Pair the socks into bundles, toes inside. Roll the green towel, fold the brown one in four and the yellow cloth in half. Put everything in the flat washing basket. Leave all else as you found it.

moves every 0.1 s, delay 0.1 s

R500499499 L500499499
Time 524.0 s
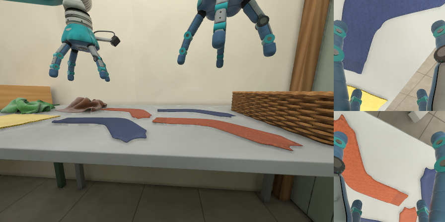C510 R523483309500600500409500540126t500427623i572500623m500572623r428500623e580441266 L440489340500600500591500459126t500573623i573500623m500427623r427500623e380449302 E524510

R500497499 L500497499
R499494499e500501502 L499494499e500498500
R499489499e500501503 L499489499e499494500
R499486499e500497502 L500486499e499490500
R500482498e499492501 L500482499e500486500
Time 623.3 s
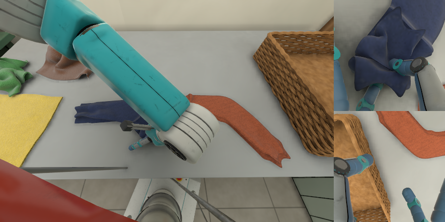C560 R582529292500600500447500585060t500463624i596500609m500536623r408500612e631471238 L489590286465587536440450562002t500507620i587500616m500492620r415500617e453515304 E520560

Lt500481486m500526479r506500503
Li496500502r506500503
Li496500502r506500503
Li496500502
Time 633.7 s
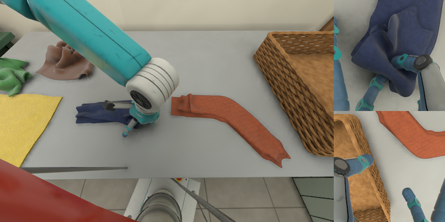C560 R582529292500600500447500585060t500463624i596500609m500536623r408500612e631471238 L479589297473594521426466558006t500512621i581500620m500493618r419500620e436506314 E520560

L498500501505500506500t500492496i496500502m500506498
L498500501505500507500t500490495i498500501m500509496
L498500501507500509500t500484490m500517489r495500497e520503494
L499500500508500510500t500482489m500520487
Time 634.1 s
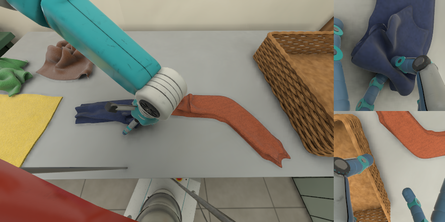C560 R582529292500600500447500585060t500463624i596500609m500536623r408500612e631471238 L478590297462588529431452554006t500512622i577500621m500493619r419500620e443507312 E520560

L500500500506500507500i499500500m500519487r496500498
L499499499m500518488
hold
Lt500480486m500521485
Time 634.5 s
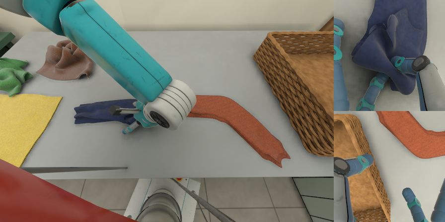C560 R582529292500600500447500585060t500463624i596500609m500536623r408500612e631471238 L478589298457583534434445551005t500512622i575500622m500494618r415500618e447508311 E520560

Lt500478484m500523482r501500500
Lr501500501
Lm500524482r502500501
Lr503500502
Lr501500501
Lr501500501
Lt500477484r500500499
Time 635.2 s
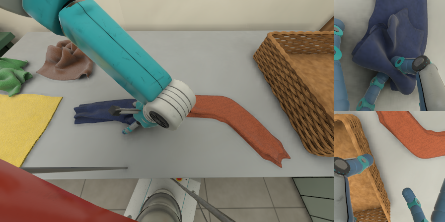C560 R582529292500600500447500585060t500463624i596500609m500536623r408500612e631471238 L478590298457584534434445551004t500512622i576500622m500494618r417500619e447508311 E520560

Lr498500499
L500499500499500499500
L499495501496499495500m500524481
L497491502492498490500
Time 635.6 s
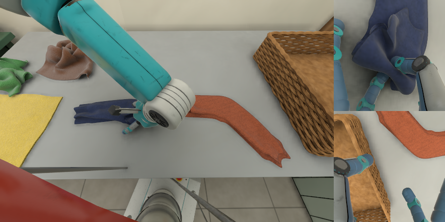C560 R582529292500600500447500585060t500463624i596500609m500536623r408500612e631471238 L478589298459586531432448552004t500512622i576500622m500494618r417500619e445508312 E520560

L496490503491498487500
L495490503491497486500
L495489502490497487500
L495490502490497487500
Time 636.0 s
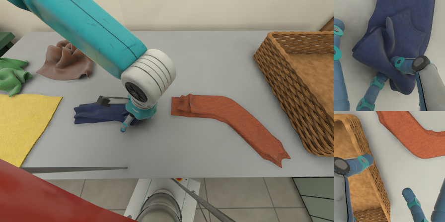C560 R582529292500600500447500585060t500463624i596500609m500536623r408500612e631471238 L476585299476596517422471555004t500511622i576500622m500494619r416500618e430502317 E520560

L494491502490497487500
L493492502491497486500
L493492503492496486500m500525480
L492491503492494486500
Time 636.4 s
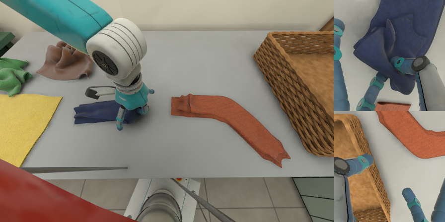C560 R582529292500600500447500585060t500463624i596500609m500536623r408500612e631471238 L475582299493600505416492553005t500511622i576500622m500493619r416500618e418498318 E520560

L491491503492494486500
L491492503493494486500
L490493502493493486500m500526479
L489494502493493486500
